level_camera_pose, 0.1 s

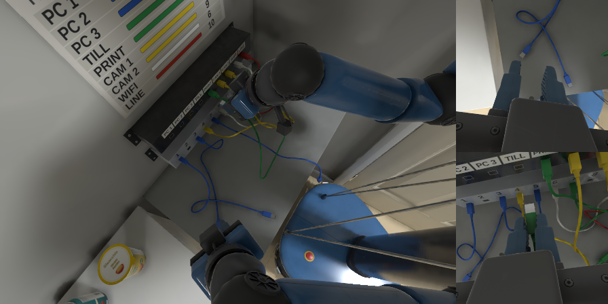R -43 408 321, -51 77 38, 59 -1 81, 13. L -74 422 28, -30 88 38, 79 0 61, 28. Base. Camera 1464, -11 90 43, 99 13 0
R489602330449577538559499581013 L481606257470588538579500561028 B500500500

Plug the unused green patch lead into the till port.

R481608334448577537558500581000
